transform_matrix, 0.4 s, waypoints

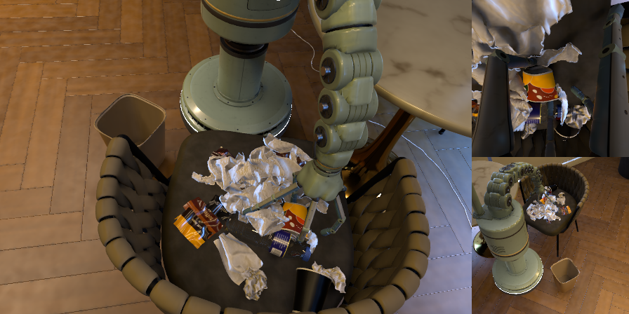R 636 -63 469, 15 -6 -99, 99 1 15, 96, tips 0 -54 191, 135 -44 169, 32 44 192, -32 44 192, -136 -44 168. Camera 889 -390 1248, -50 24 -83, 31 95 9
matrix: 0.002 0.988 0.153 0.636 0.998 0.007 -0.061 -0.063 -0.062 0.153 -0.986 0.469; gripper: 0.096; thumb: 0.000 -0.054 0.191; index: 0.135 -0.044 0.169; middle: 0.032 0.044 0.192; ring: -0.032 0.044 0.192; little: -0.136 -0.044 0.168

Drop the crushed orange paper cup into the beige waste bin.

matrix: 0.002 0.987 0.162 0.631 0.998 0.008 -0.060 -0.059 -0.061 0.162 -0.985 0.468; gripper: 0.070; thumb: 0.000 -0.039 0.192; index: 0.139 -0.045 0.165; middle: 0.024 0.032 0.192; ring: -0.024 0.032 0.192; little: -0.139 -0.045 0.165
